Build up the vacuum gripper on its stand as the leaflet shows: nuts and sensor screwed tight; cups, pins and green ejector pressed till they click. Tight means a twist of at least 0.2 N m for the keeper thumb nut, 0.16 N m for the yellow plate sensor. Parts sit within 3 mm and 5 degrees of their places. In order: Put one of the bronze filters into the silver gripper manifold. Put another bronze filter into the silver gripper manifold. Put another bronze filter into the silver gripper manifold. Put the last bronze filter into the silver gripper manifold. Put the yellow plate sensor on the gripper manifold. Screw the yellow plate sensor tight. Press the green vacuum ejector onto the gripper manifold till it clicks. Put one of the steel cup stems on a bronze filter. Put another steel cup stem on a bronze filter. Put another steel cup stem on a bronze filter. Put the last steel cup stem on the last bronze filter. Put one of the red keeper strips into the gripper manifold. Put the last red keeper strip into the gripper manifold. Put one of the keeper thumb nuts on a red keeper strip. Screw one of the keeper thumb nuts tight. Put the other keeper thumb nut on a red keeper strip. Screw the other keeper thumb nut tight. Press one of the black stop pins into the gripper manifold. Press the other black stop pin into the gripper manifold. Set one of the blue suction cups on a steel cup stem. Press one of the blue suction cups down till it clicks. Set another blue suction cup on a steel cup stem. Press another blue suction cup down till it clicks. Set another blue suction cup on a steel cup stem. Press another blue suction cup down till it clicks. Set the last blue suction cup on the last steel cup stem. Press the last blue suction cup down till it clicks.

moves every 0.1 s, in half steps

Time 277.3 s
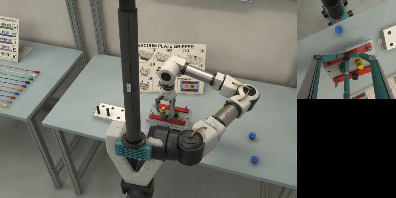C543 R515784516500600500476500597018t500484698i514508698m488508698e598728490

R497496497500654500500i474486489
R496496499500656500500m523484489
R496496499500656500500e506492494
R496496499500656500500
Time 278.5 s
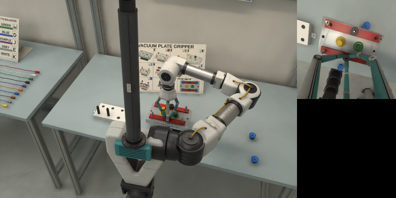C543 R515784516500600500579500438018t500484698i513509698m487508699e598724489

R497496501500656500500e507488492
R497496501500656500500
R497496501501658498500i477484489
R499496502501658498500
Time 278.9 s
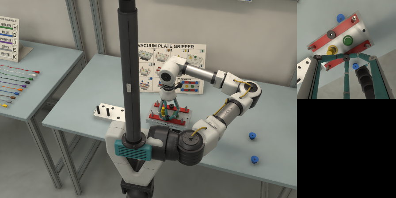C543 R515784516500600500507500400018t500484698i513509698m487508699e599722489

R499496502501656498500
R499498502500656500500e507488492
R500498500500656500500
R500496500500656500500
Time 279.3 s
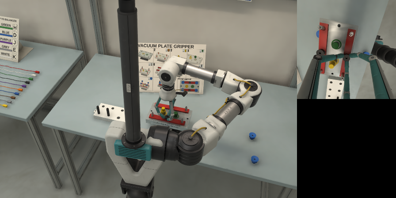C543 R515784516499600500439500420018t500484698i514508698m487508699e599721489

R500496500501656498500
R500496500501654498500
R500496500501642498500
R501498498500622500500e504490493
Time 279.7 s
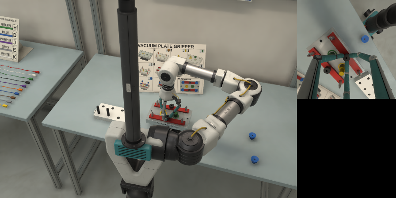C543 R515784516500600500400500498018t500484698i514508698m488508698e599719489

R501498498500584500500
Ri475484488m522484489
hold
hold
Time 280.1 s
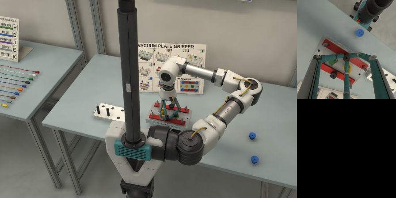C543 R515784516500600500403500526018t500484698i514508698m488508698e599718488

hold
hold
R499496497500502500500t500514495i481488492m517487493
R499496497500498500500t500505499i493496498m506496498
R499496497500470500500t500499500i501500500m499500500
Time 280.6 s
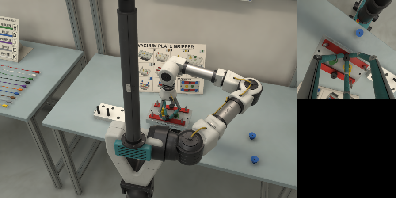C543 R515784516500600500404500527019t500484698i514509699m487508699e599718488

R499498497501434498500t500499500i501500500m499501500
R498498499501396498500t500498500i501500500m499501500
R498498499501370498500t500498500i502500500m499501500
R498498499500356500500t500497500i503500500m498501500e503508497
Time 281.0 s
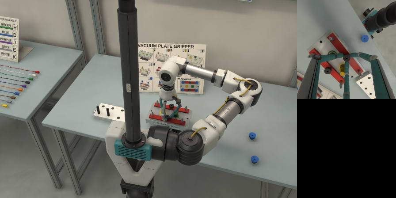C543 R515784516500600500401500483025t500481698i517510699m485510699e599719488

R498498499500348500500
R497498497500346500500i502501500m496502500
R497498497500344500500t500498501i502501500
R496498499500344500500t500498501i502501500m497501500
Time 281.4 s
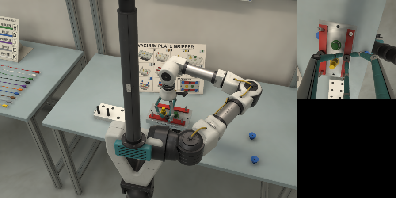C543 R515784516500600500444500417031t500478698i519511699m481512699e599721488

R498498499500344500500t500498501
R498498499500344500500m499500500
R498498499502344501500t500499500e503510497
R497498497502344501500t500499500
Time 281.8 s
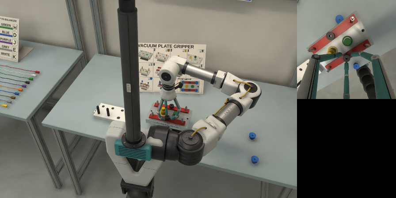C543 R515784516500600500524500403034t500476699i521512699m480512699e599723489

R497498497502344501500
R497498497500344500500
R498498499501344498500e503510499
R496498499500344500500
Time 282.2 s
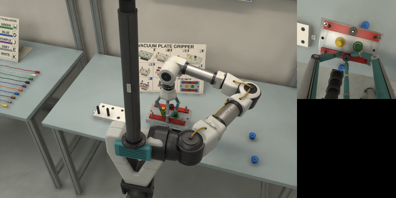C543 R515784516500600500588500452035t500476699i521512699m480512699e598724489

R496498499500344500500
R497498497500344500500
R498498499500344500500e506508495
R498498499500344500500
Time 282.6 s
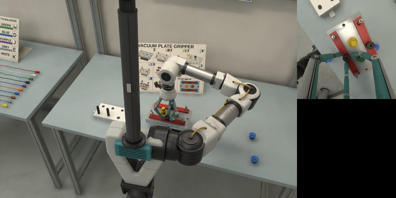C543 R515784516500600500595500532035t500476699i521512699m480512699e598726490

R498498499500344500500
R498498499500344500500
R496498499500344500500
R497498497500344500500e506508495
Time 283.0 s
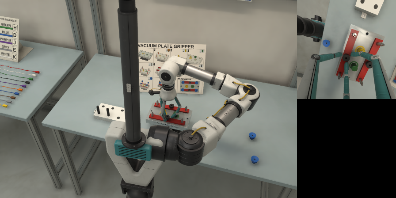C543 R515784517500600500540500592035t500476699i521512699m480512699e598727490

R497498497500344500500
R499498497500344500500
R498498499500346500500t500502500i498499500m502499500
R498498499500356500500t500508500i493496500m507496500e504504495
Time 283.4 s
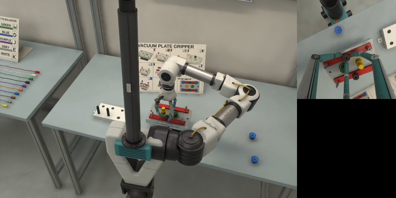C543 R515784516500600500459500591034t500476699i520512699m480512699e598728490

R496498499500376500500t500502500i498499500m502499500
R497498497500416500500t500509497i489494496m511493496
R499498497500460500500t500501500i501500500m503498500
R498498499500514500500t500498501m498501501
